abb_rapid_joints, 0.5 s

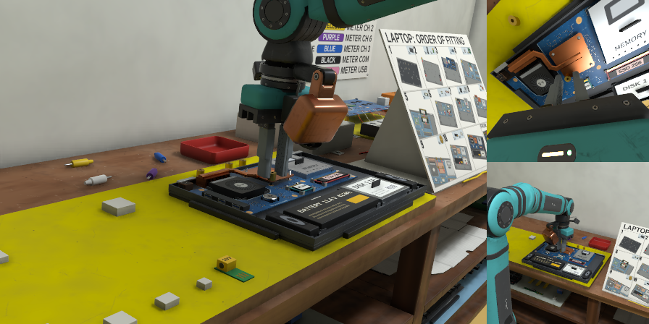R joints 11 -5 116 0 69 -158, 578 -102 856, 0 1 -100, -55 -84 0, 21. Camera 317 675 1086, 36 -90 -27, -91 -39 10
MoveAbsJ [11.2,-4.6,115.7,0.3,68.9,-158.2], vmax, fine, tool0;
g_MoveTo 20.5;

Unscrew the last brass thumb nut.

MoveAbsJ [11.3,-4.6,115.7,0.4,68.9,-146.2], vmax, fine, tool0;
g_MoveTo 17.5;
